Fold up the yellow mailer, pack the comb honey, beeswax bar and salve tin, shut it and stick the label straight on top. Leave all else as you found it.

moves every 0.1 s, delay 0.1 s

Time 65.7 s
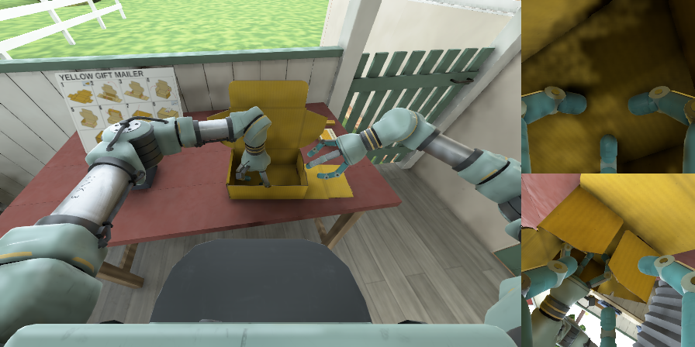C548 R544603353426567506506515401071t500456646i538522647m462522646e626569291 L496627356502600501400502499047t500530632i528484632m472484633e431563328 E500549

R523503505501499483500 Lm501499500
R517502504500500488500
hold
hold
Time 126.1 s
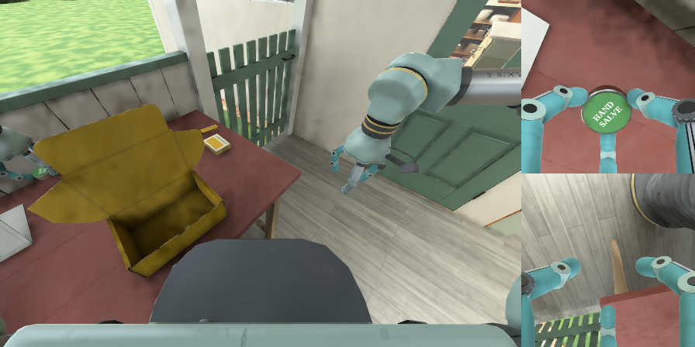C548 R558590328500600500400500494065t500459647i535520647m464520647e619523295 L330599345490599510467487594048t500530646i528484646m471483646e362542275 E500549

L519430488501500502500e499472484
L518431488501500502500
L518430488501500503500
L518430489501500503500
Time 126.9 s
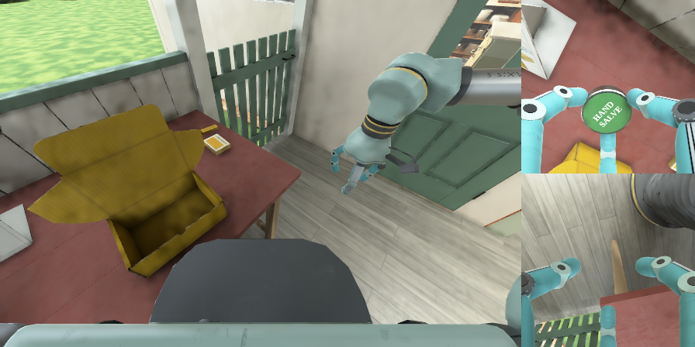C548 R558590328500600500400500494065t500459647i535520647m464520647e619523295 L341554338485598514468482593048t500530646i528484646m471483646e363524266 E500549

hold
hold
hold
hold
B500499502
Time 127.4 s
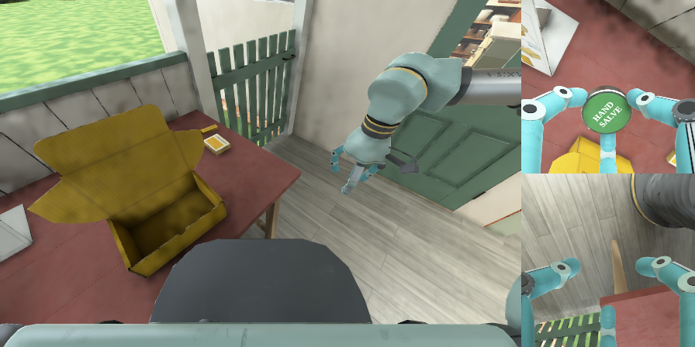C548 R558590328500600500400500494065t500459647i535520647m464520647e619523295 L342550337485598514468482593048t500530646i528484646m471483646e364520266 E500549

B501496507
B502492515
B503487525
B504483533
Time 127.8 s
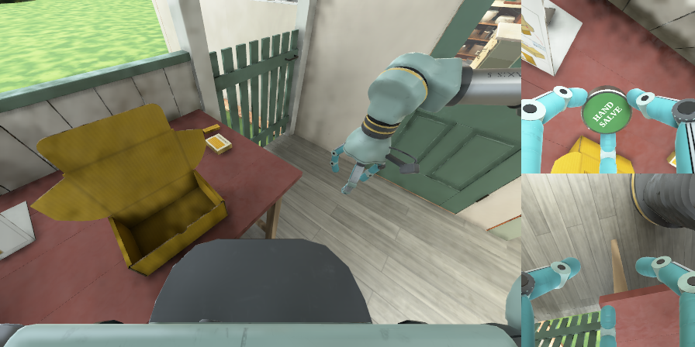C548 R558590328500600500400500494065t500459647i535520647m464520647e620523295 L343550337485598514468482593048t500530646i528484646m471483646e365520266 E500549

B505479541
B507475548
B508471555
B509468562
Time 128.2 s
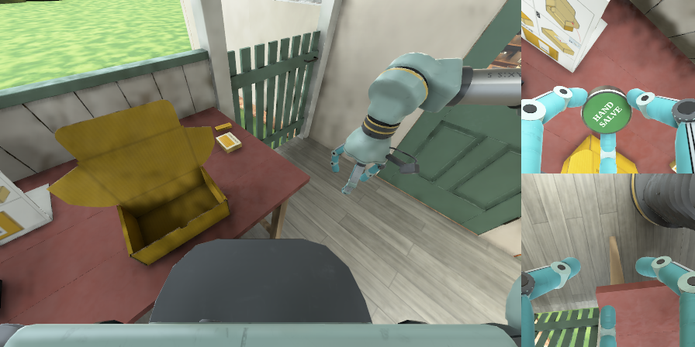C548 R558590328500600500400500494065t500459647i535520647m464520647e619523295 L343550337485598514468482593048t500530646i528484646m471483646e364520266 E500549

B509465567
B510463572
Lm518509494 B511460576
B512459580
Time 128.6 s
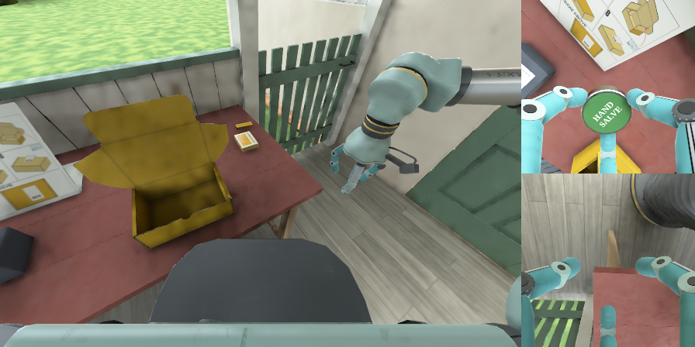C548 R557591328500600500400500494065t500459647i535520647m464520647e618523295 L342550337485598514468482593048t500530646i528484646m471483646e363520266 E500549

B513458583
B513457584
L501500500 B513457585
B513457584
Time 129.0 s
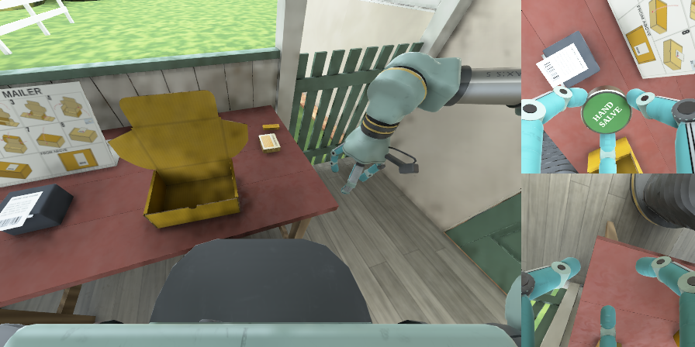C548 R557591328500600500400500494065t500459647i535520647m464520647e618523295 L342550337485598514468482593048t500530646i528484646m471483646e363520266 E500549

B512457584
B512458582
B512460579
B511462575
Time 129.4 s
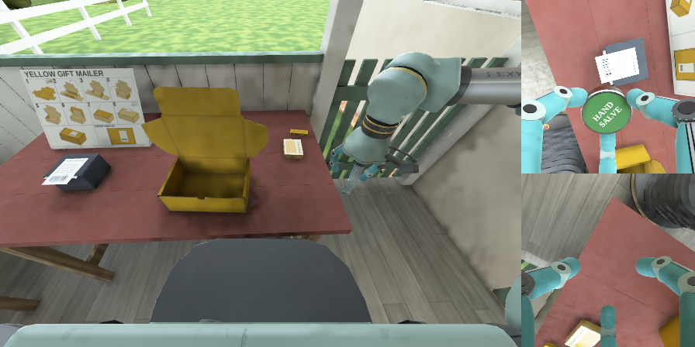C548 R557591328500600500400500494065t500459647i535520647m464520647e618523295 L342550337485598514468482593048t500530646i528484646m471483646e363520266 E500549

B510464571
B509466565
B508469559
B507472553
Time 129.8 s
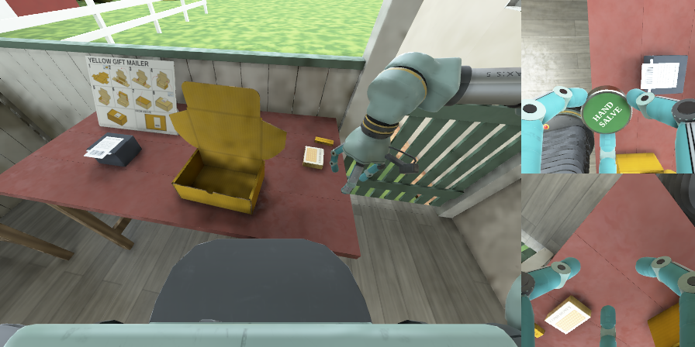C548 R557591328500600500400500494065t500459647i535520647m464520647e618523295 L342550337485598514468482593048t500530646i528484646m471483646e363520266 E500549

B506476546
B505480539
B504484531
B503489522
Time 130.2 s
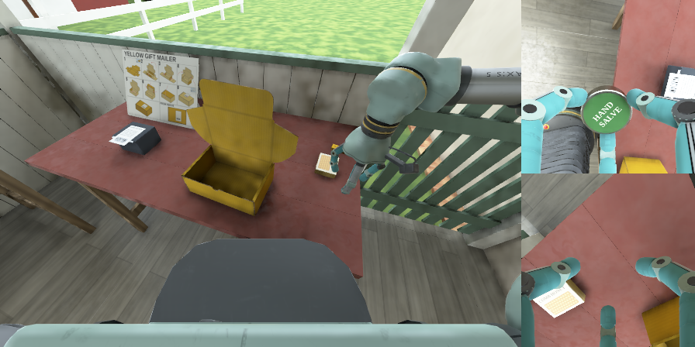C548 R557591328500600500400500494065t500459647i535520647m464520647e618523295 L342550337485598514468482593048t500530646i528484646m471483646e363520265 E500549

B502493513
hold
hold
hold
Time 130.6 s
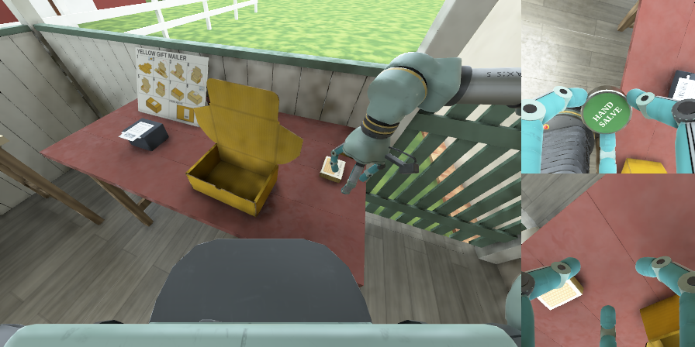C548 R557591328500600500400500494065t500459647i535520647m464520647e618523295 L342550337485598514468482593048t500530646i528484646m471483646e363520265 E500549

hold
hold
R511507518500492500500 L523506502500499500500
R521512538500483500500 L544513504500498499500
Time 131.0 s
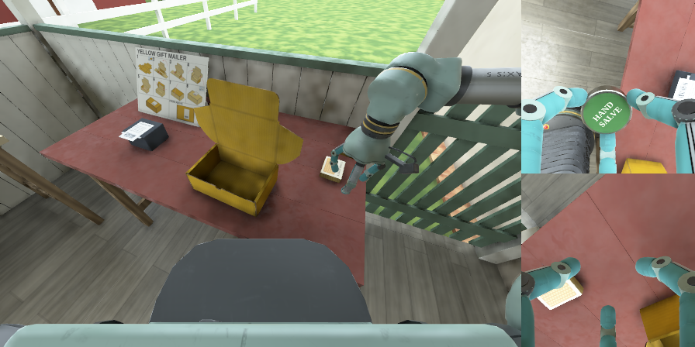C548 R557591328500600500400500494065t500459647i535520647m464520647e618523295 L342550337485598514468482593048t500530646i528484646m471483646e363520265 E500549

R529518554500476500500 L562519506500497498500t500488496i482509493
R532520559500474500500 L568521507500496498500
R533520560501473500500 L569521506500496498500
R533519560501473500500 L570521506500496497500
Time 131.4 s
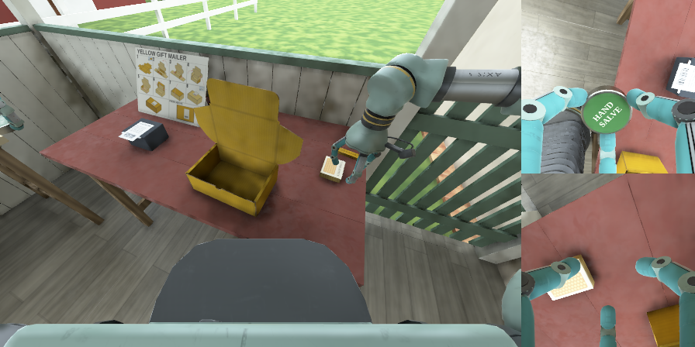C548 R564595342500600499404500473065t500459647i535520647m464520647e617525297 L358555339485598513466482592048t500530646i528483646m471483646e362523266 E500549

R533519561501473500500 L570521506500497497500
R533519561501473500500 L570521507500497497500
R533520561501473500500 L569521507500497497500
R533519560502473500500 L568521507500497497500
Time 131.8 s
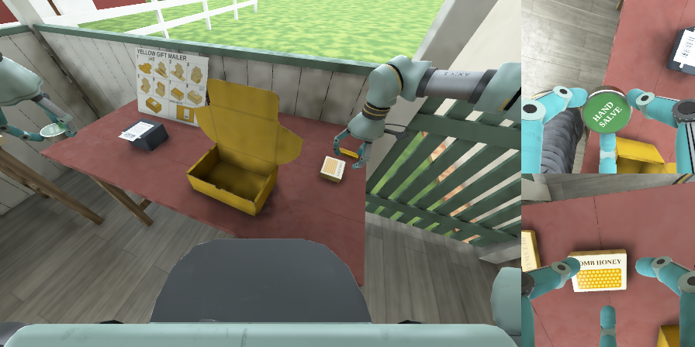C548 R575601362500600499416499446065t500459647i535520647m464520647e612530304 L381562341487598513462483591048t500530646i528483646m471483646e364525271 E500549

R530518556502475500500 L564520506500497497500
R528517552501477499500 L560519505500497498500
R522514542501481499500 L558518505500497498500
R513509527 L561519506500497498500
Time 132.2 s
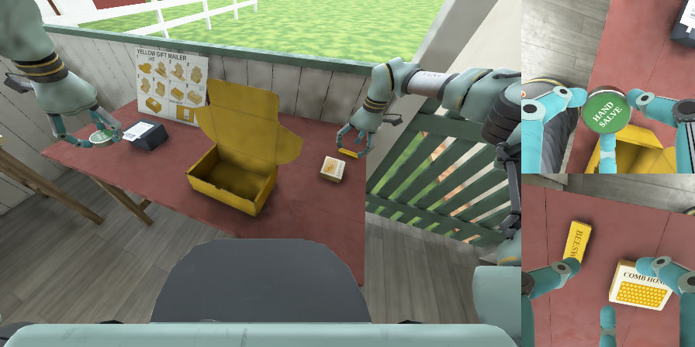C548 R585607381500600499435499424065t500459647i535520647m464520647e601536314 L402568344488599512458484589048t500530646i528483646m471483646e368525281 E500549

R506504512 L565520506500497497500
R502501503501498500500 L568520506500497497500
L569521506500496497500
L569521507
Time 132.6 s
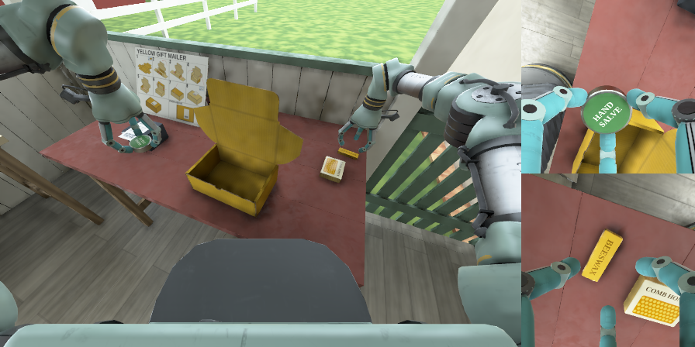C548 R589609388500600500443500418065t500459647i535520647m464520647e594541318 L422574346490599511455485588048t500530646i528483646m471483646e376527293 E500549

L569522507500496498500
L570521507500497498500
L569521507500496497500
L569521507500497497500
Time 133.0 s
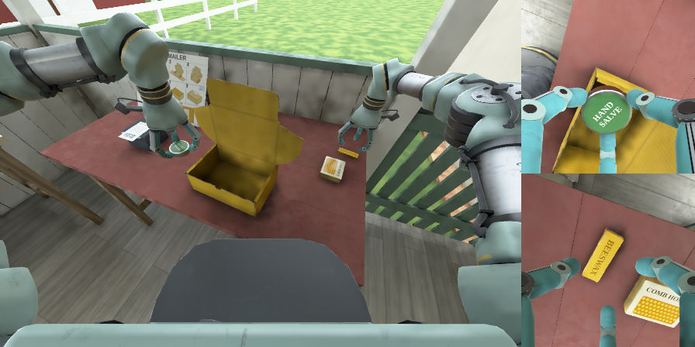C548 R589609388500600500443500418065t500459647i535520647m464520647e594541318 L445581349491599511451486586048t500530646i528483646m471483646e389529307 E500549

L569522507500497497500
L569522507500497498500
L569522507501496498500
L569521507501496498500
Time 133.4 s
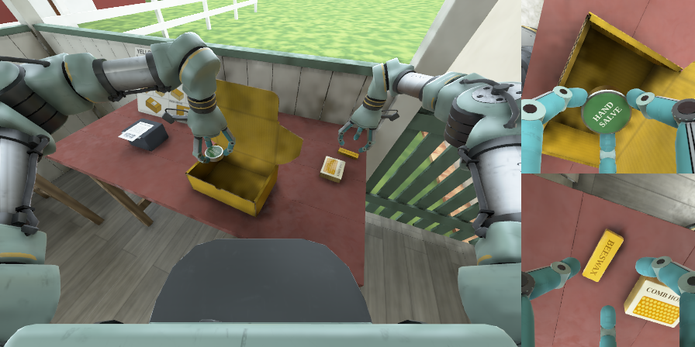C548 R589609388500600500443500418065t500459647i535520647m464520647e594541318 L467588351493599510447488584048t500530646i528483646m471483646e406534319 E500549

L559518505501497498500
L539512503
hold
hold
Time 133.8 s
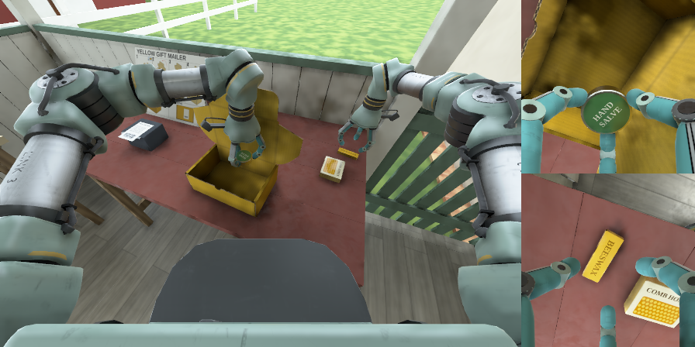C548 R589609388500600500443500418065t500459647i535520647m464520647e594541318 L487594353494599510444488582048t500530646i528483646m471483646e423538325 E500549

L500500499500500499500
hold
hold
hold
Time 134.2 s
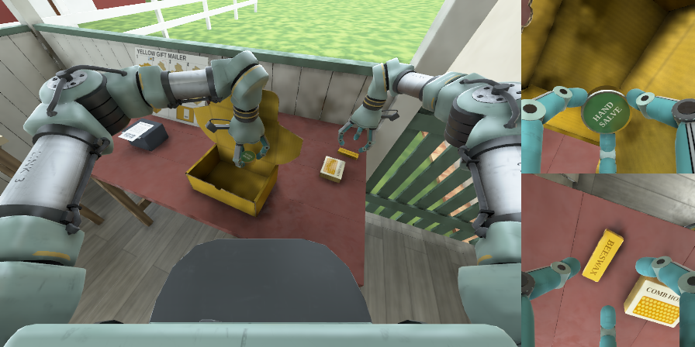C548 R589609388500600500443500418065t500459647i535520647m464520647e594541318 L488595354495599510444489582048t500530646i528483646m471483646e424539326 E500549

R499500498 L498500498
R498500498 L497501498
hold
hold
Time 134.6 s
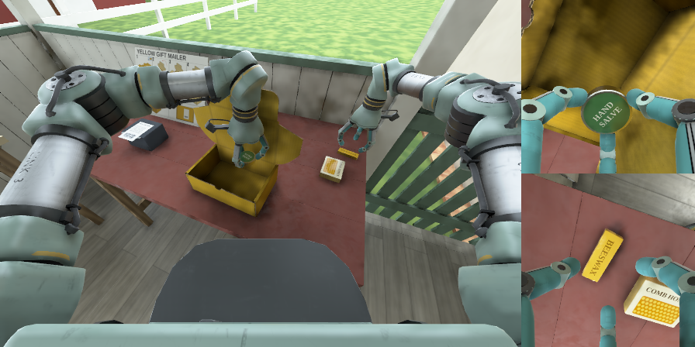C548 R588609388500600500443500418065t500459647i535520647m464520647e594541318 L488595353495599510444489582048t500530646i528483646m471483646e424539326 E500549

hold
R500512500500499500500 L500517499
R501525501500498500500 L500534499
R501533501500497500500 L500549499
R501532501 L500553500
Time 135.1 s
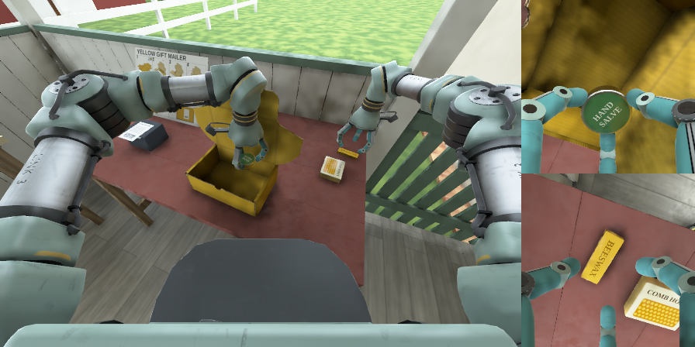C548 R589612388500600500444500417065t500459647i535520647m464520647e594542319 L488599353495599510444489582048t500530646i528483646m471483646e424542326 E500549

R501527500 L501551499
R500523499 L501547499
R500516498 L500537499
L500527499t500489497i482508493m519509493
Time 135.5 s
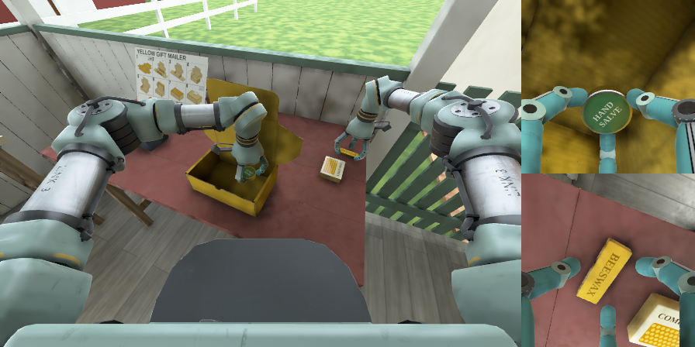C548 R589622388500600500446500416065t500459647i535520647m464520647e593549320 L488615354495599510444489582048t500530646i528483646m471483646e424553327 E500549

R500503499 L499516499
hold
hold
hold
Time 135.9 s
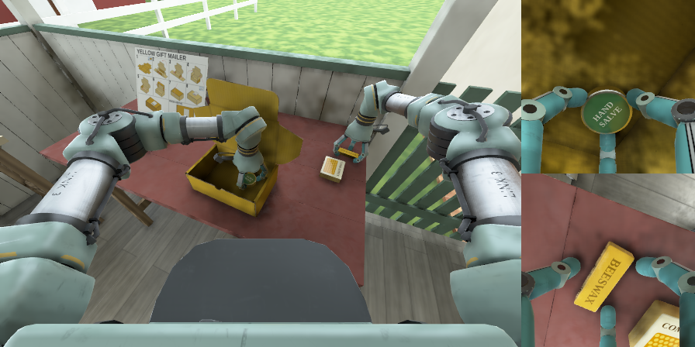C548 R589624388500600500446500416065t500459647i535521647m464520647e593550320 L488622354495599510444489582048t500530646i527483646m471483646e424557326 E500549

hold
Rt500509500i492495500m507496500 Lt500494498i491504497m510505497
Rt500512500i489494500m510494500 Lt500499500i500500501m501500500
Rt500512500i489494500m511494500 Lt500502500i501499500m499499500
Rt500512500i489493500m511494500 Lt500503500i502499500m498499500
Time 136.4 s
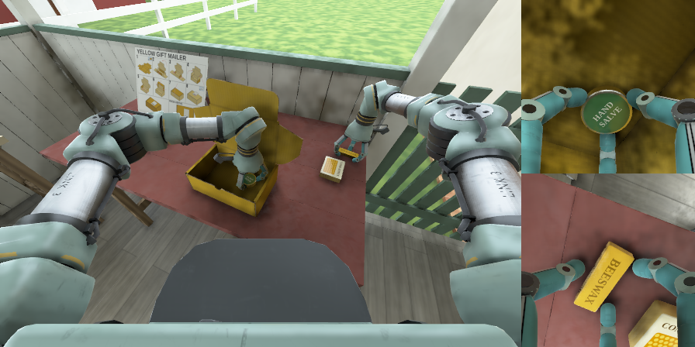C548 R589624388500600500445500416052t500467647i530518647m470517647e592550320 L488622354495599510444489582049t500531647i528483646m470482646e424557327 E500549

Rt500505500i495497500m509495500 Lt500504500i503498500m497498500
Rt500500499i495497500m500499500 Lt500507500i505497500m495497500
Rt500505498i495497498m503497498 Li504498500m496498500
Rt500511497i490494496m508494496 Lt500504500i503499500m499500500
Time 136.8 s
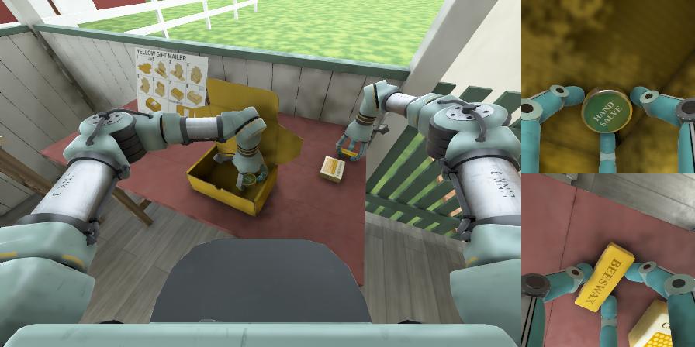C548 R589624388500600500445500416037t500472647i523514648m478514647e592550320 L488622354495599510444489582058t500536647i532481647m467480647e424558327 E500549

Rt500516495i485490493m515490493 Lm500501500
Rt500517493i485489492m516489492
Ri491489494m510489494
Rt500516494i497489497m503489497
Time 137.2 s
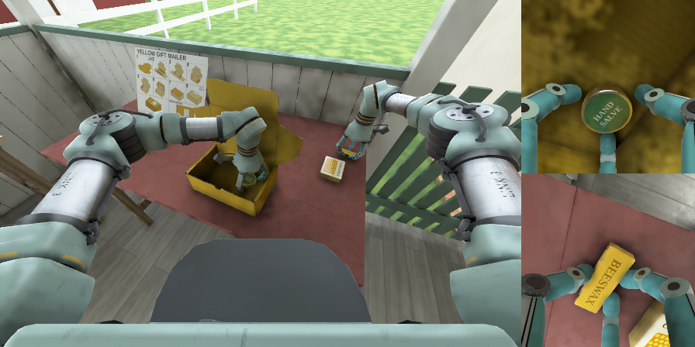C548 R589624388500600500446500416025t500474647i513513644m487513644e592550320 L488622354495599510444489582063t500540647i534480647m465480647e424558326 E500549

Ri494491496m506491496
hold
hold
R499490498 L500491499
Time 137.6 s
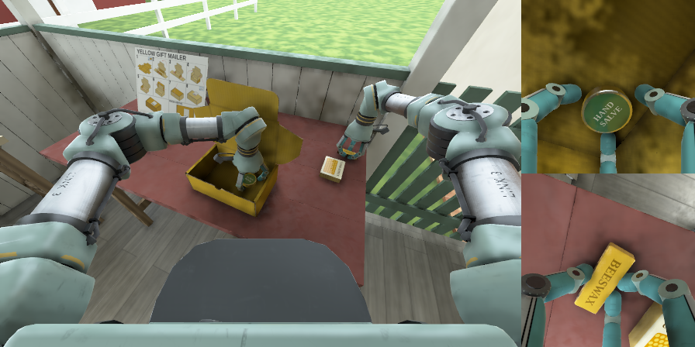C548 R589624388500600500446500416023t500474647i510513643m490513643e592550320 L488622354495599510444489582064t500540647i534480647m465480647e424558326 E500549

R499477498 L500479499
R500457499 L500462499
R499442498 L500448499
R496437493 L500439499
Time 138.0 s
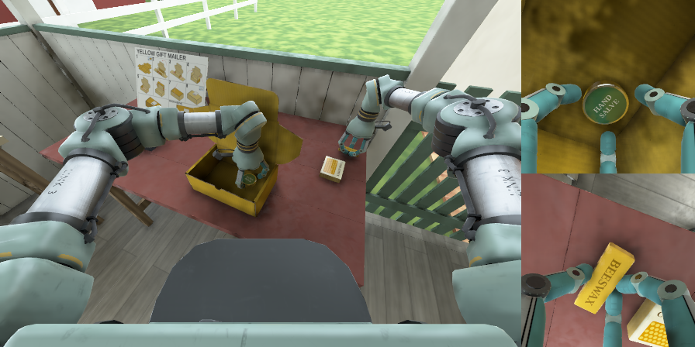C548 R589618388500600500445500416021t500474647i509513643m491513642e593546319 L488617353495599510444489582064t500540647i534480647m465480647e424554326 E500549

R491441486 L497439497
R483457473500499500500 L483454489499500499500
R476473461 L466472480498500499500
R468487449500498500500e533474471 L451485472497500499500
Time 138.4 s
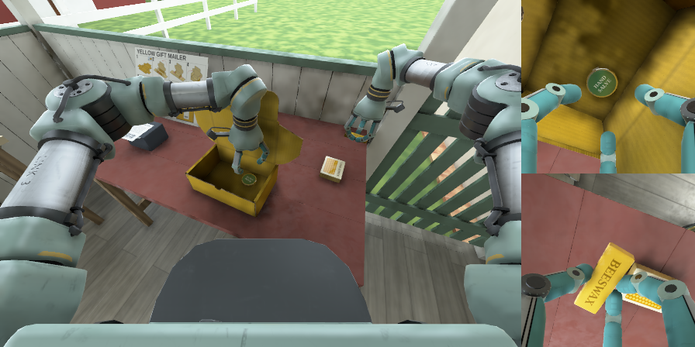C548 R587600385500600500446500416021t500474647i509513643m491513642e597534315 L487598353496599510444489582064t500540647i534480647m465480647e422541326 E500549

R462494442e531480472 L445491469496500499500
R459498438499498500500 L443493468496500498500
R457500438499498500500 L443494467496500498500
R452500444 L443494467496500499500
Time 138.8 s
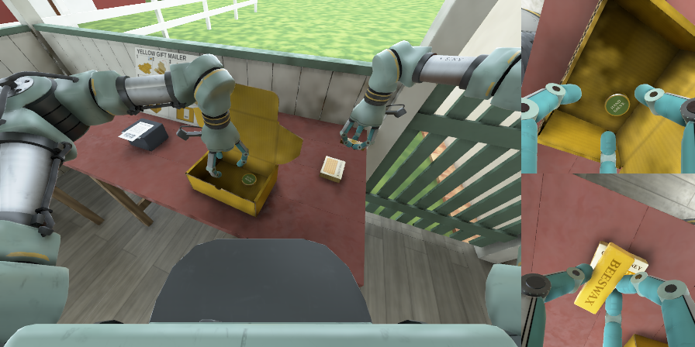C548 R576596368500600501447501415021t500474647i509513643m491512642e607526306 L471594344497600507443493582064t500540647i534480647m465480647e405539319 E500549

R447500450500498501500 L442494467496500499500
R441500457500498501500 L442494467496500499500
R437500461499497501500 L444494468496500499500
R434500464 L459495476497500499500
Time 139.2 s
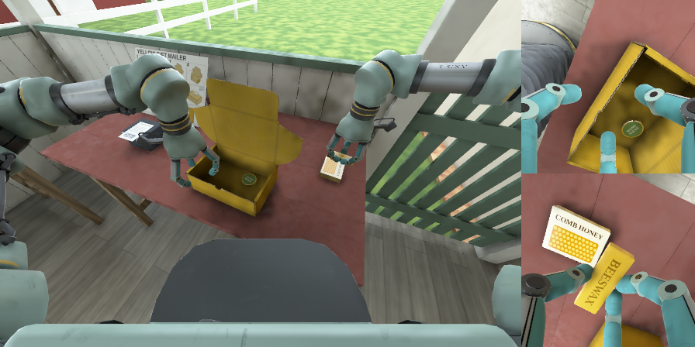C548 R559596352500600501449501414021t500474647i509513643m491512642e609524304 L452592333499600503443497582064t500540647i534480647m465480647e387539308 E500549

R434501465499498500500
R434501465500498500500
R435501466500498500500e457494523
R434500466500498501500e453495523
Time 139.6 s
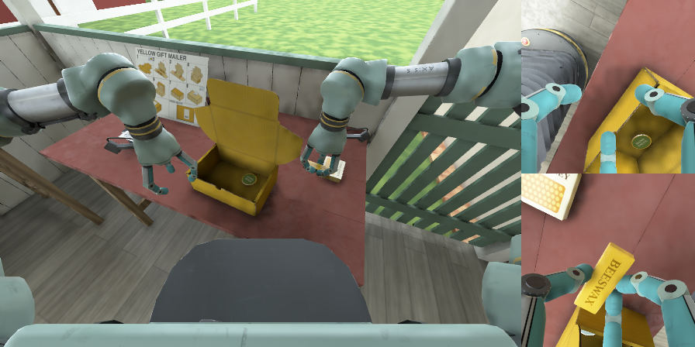C548 R538596341501600500451501413021t500474647i509513643m491512642e600522310 L442591328500600501444500583064t500540647i534480647m465480647e378539299 E500549

R434500466500498501500e449496522
R434500468499498501500e444499522
R435501474499498501500e441500520
R435501489500498501500
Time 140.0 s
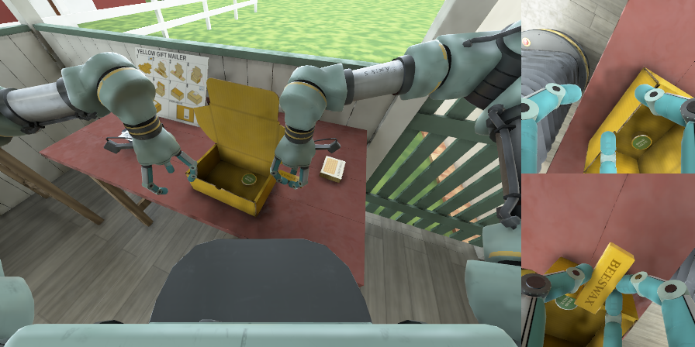C548 R517596330501600501453501412021t500474647i509513643m491512642e583520318 L442590328500600500443500582064t500540647i534480647m465480647e378539299 E500549

R435501504500498501500
R435500519500498500500
R438500527500498500500
R454500523
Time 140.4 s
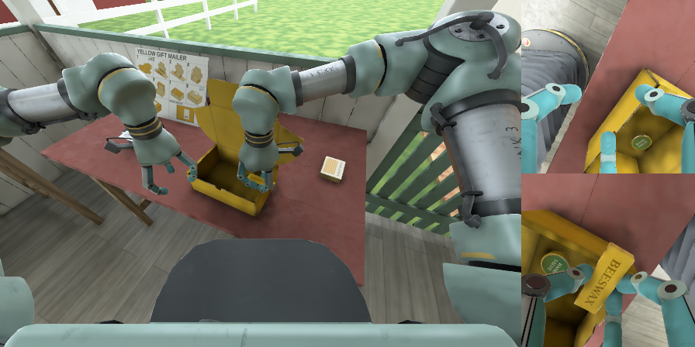C548 R495596329500600500455500411021t500474647i509513643m491512642e563521323 L442591328500600500443500582064t500540647i534480647m465480647e378539299 E500549

R474500513
R491500504501499501500
R499500500
hold
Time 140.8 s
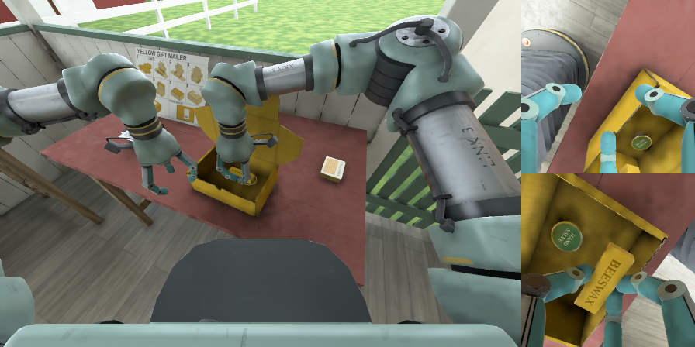C548 R484596335501600500456500410021t500474647i509513643m491512642e551523324 L442591328500600500443500582064t500540647i534480647m465480647e378539299 E500549

hold
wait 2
R502500500
hold
hold
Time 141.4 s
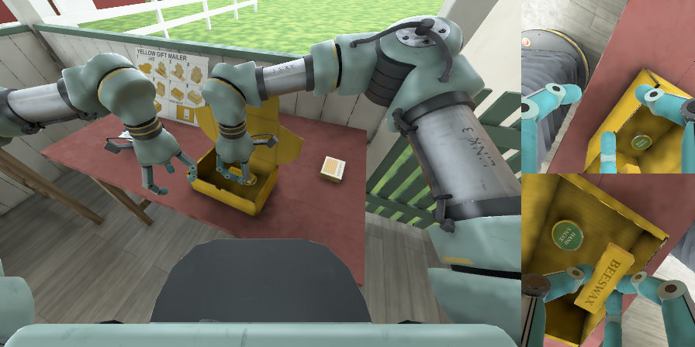C548 R484596335500600500457500410021t500474647i509513643m491512642e551523324 L442591328500600500443500582064t500540647i534480647m465480647e378539299 E500549

hold
hold
R500514497500501500500
R499529496500502500500
R499544496
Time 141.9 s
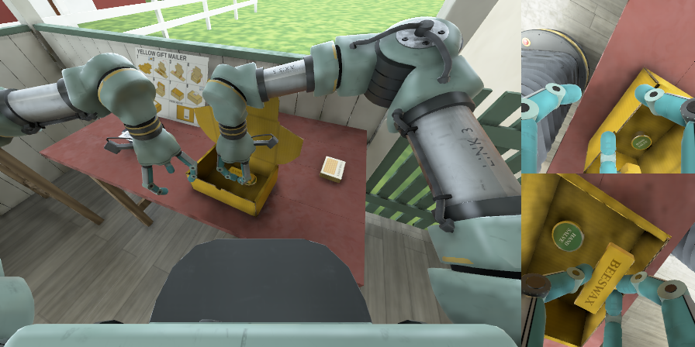C548 R484598335500600500456500410021t500474647i509513643m491512642e552523324 L442591328500600500443500582064t500540647i534480647m465480647e378539299 E500549

R500551497 L501501499
R501553499
R501551499
R501541499
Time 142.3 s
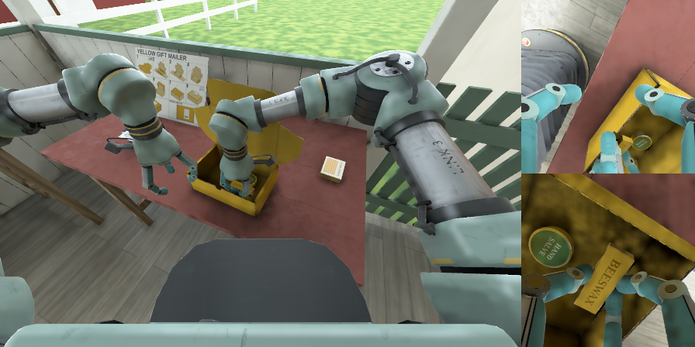C548 R484614335500600500455500411021t500474647i509513643m491512642e550533327 L442591328500600500443500582064t500540647i534480647m465480647e378539299 E500549

R501530499 L501500499
R500517499
hold
hold
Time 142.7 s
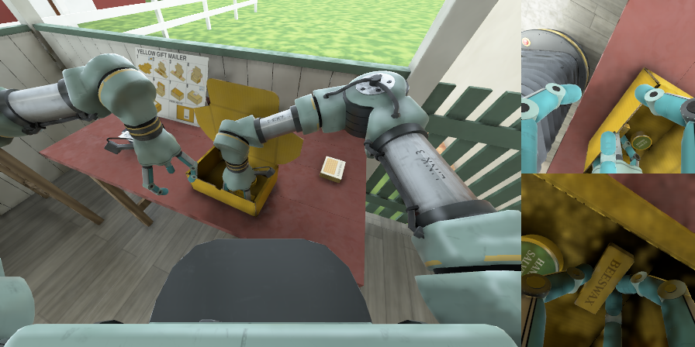C548 R484623335500600500455500411021t500474647i509513643m491513642e549540328 L442591328500600500443500582064t500540647i534480647m465480647e378539299 E500549

hold
Rt500516494
Rt500510495i502494499m498495499
Rt500499499i512501503m487501503
Rt500492500i520505504m480505504
Rt500491500i520507504m479505504
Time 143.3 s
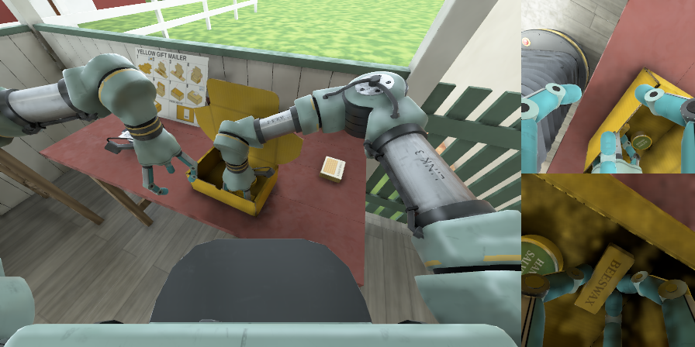C548 R484624335500600500455500411024t500473646i511513643m489513643e549541328 L442591328500600500443500582064t500540647i534480647m465480647e378539299 E500549

Rt500491500i517505502m483505502
Rt500493500i513505501m489504501
R501502498t500498500m492503501
Rt500501501i508503501
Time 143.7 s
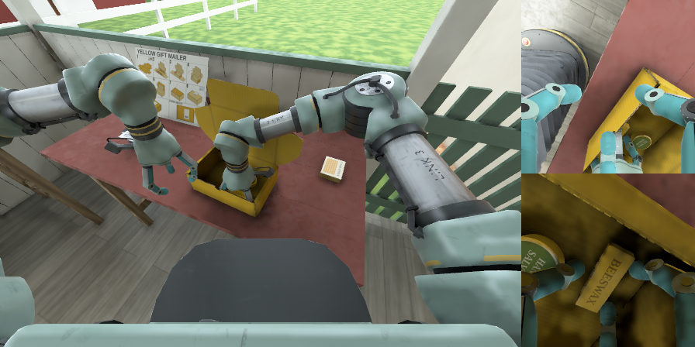C548 R483624335500600500455500411055t500463646i530517646m468518646e549541328 L442591328500600500443500582064t500540647i534480647m465480647e378539299 E500549

Rt500502500
R501500498i504503501m497501501
R501491498t500505498i496499499m504498499
R501479498t500509498i488494497m512494497
R500461499t500513496i481490494m519490494
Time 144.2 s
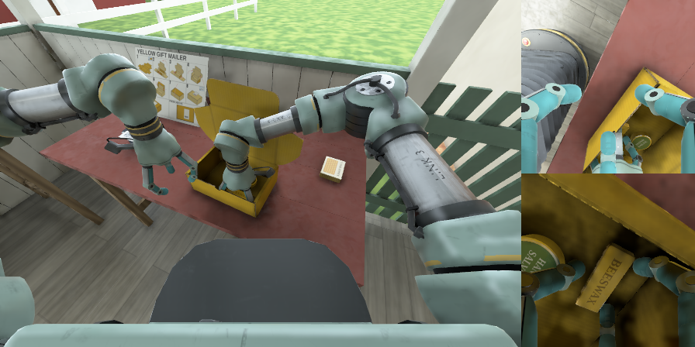C548 R484623335500600500455500411058t500465646i534518647m466518647e549540328 L442591328500600500443500582064t500540647i534480647m465480647e378539299 E500549

R501449499t500496501i501501501m499501501
R500440499
R501441499
R501456498
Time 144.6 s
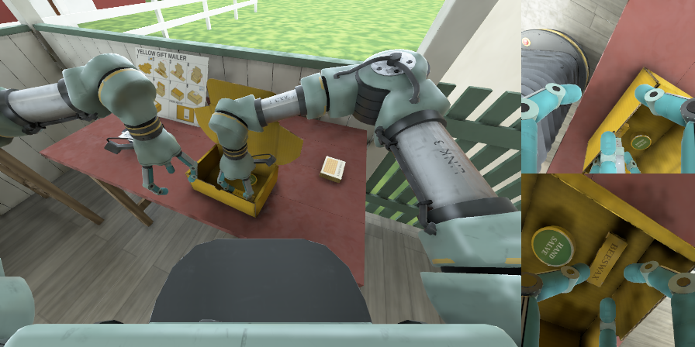C548 R484609335500600501455500411046t500468646i527515645m473515646e551531326 L442591328500600500443500582064t500540647i534480647m465480647e378539299 E500549

hold
hold
R500498499
hold
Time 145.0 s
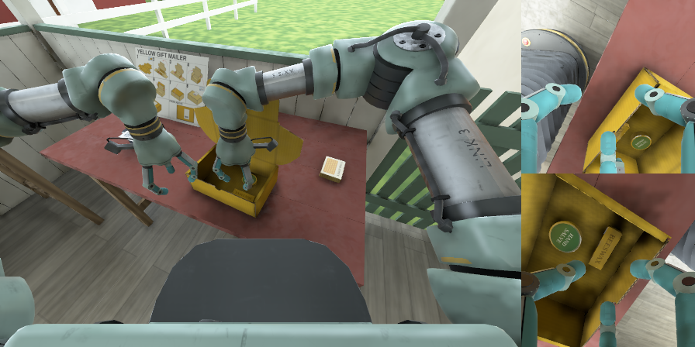C548 R484598335500600500455500411053t500465646i530517646m470517646e551524324 L442591328500600500443500582064t500540647i534480647m465480647e378539299 E500549

hold
hold
R520500488t500495500i504503500m496503500
R539500477t500487500i511507500m489507500
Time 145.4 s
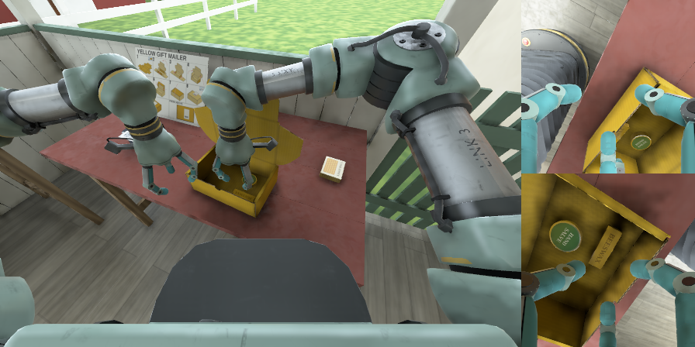C548 R484598335500600500455500411054t500465646i530517646m470517646e551524324 L442591328500600500443500582064t500540647i534480647m465480647e378539299 E500549

R556499467t500480500i518511500m482511500
R561499463t500476500i522513500m478513500
R562499462
R561500464
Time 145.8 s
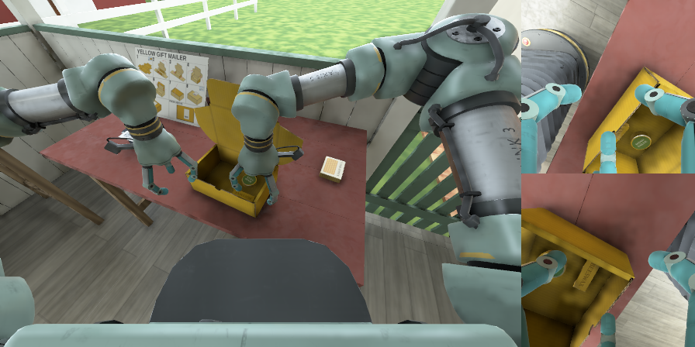C548 R500597325500600501455501411101t500440647i551529647m449529647e566522323 L442591328500600500443500582064t500540647i534480647m465480647e378539299 E500549

R562500470t500497500
R564500479
R566500492e563500471
R567500503e563500466
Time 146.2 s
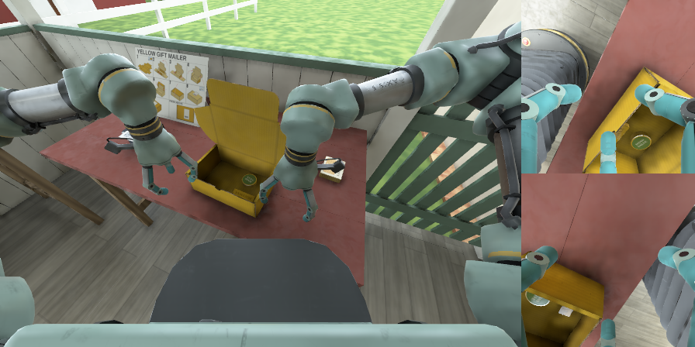C548 R520597316500600501455501411113t500435647i556532647m444532647e586521317 L442591328500600500443500582064t500540647i534480647m465480647e378539299 E500549

R566500514e560502463
R565501521e554504463
R561501530
R557501537
